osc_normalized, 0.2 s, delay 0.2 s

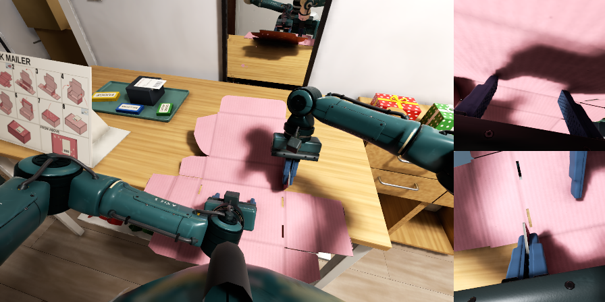R 459 -161 859, -33 6 -94, 17 99 0, 3. L 419 -19 818, 75 -14 -65, 18 98 0, 84. Base. Head 0 45. Camera 109 0 1312, 71 0 -70, 0 -100 0

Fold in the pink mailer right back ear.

[-0.118, 0.018, -0.025, 0.000, 0.000, 0.000, 0.94, 0.000, 0.000, 0.000, 0.000, 0.000, 0.000, -0.53, 0.000, 0.000, 0.000, 0.000, 0.000]
